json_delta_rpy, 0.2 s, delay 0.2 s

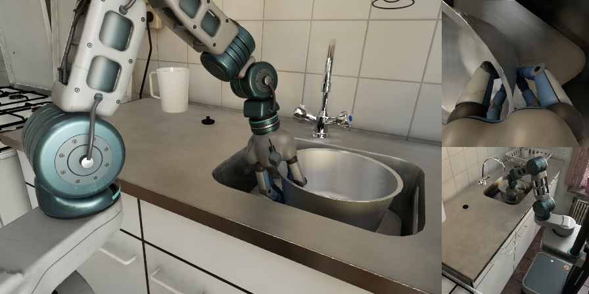R 568 -161 88, 15 -26 -95, 28 94 -21, 11, tips 0 -17 158, 13 0 158, 0 13 158, -19 0 158. Camera 1 -347 431, 79 49 -37, 53 -85 1

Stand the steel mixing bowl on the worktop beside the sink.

{"arm": {"position": {"x": -0.2, "y": 0.7, "z": 1.9}, "grip": 0.00, "thumb": {"thumb_x": 0.0, "thumb_y": 8.0, "thumb_z": -3.4}, "index": {"index_x": -10.7, "index_y": 0.0, "index_z": -6.3}, "middle": {"middle_x": 0.0, "middle_y": -8.1, "middle_z": -6.8}, "ring": {"ring_x": 11.7, "ring_y": 0.0, "ring_z": -6.3}}}
